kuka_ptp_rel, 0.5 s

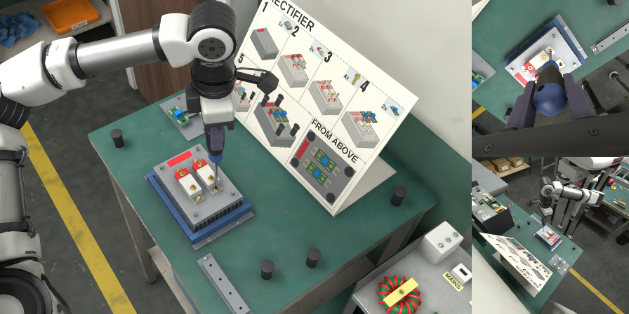R joints -89 109 67 104 65 107 -10, 603 234 237, -2 1 -100, -22 -98 0, 33. Torso joints 597. Base. Camera 429 -288 906, 23 55 -80, 93 -38 0

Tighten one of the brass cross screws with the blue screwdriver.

PTP_REL {A1 -0.17, A2 0.33, A3 0.01, A4 0.55, A5 -0.13, A6 -0.47, A7 61.89}
GRIP(24.0)
